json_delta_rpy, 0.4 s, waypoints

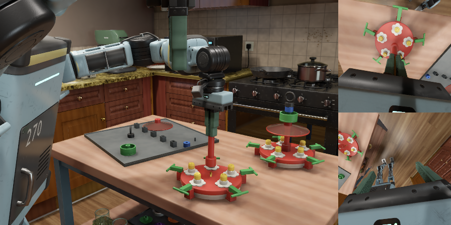R 423 -265 424, 0 0 -100, 0 -100 0, 110. L 536 121 174, -1 1 -100, -65 76 1, 6. Base. Camera 399 -795 473, 2 97 -25, 100 -2 -2

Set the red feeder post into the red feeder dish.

{"right": {"position": {"x": 0.2, "y": -0.3, "z": -0.3}}, "left": {"position": {"x": 0.2, "y": 0.0, "z": -11.6}, "rotation": {"roll": 0.0, "pitch": 0.0, "yaw": -0.1}, "grip": 0.00}}
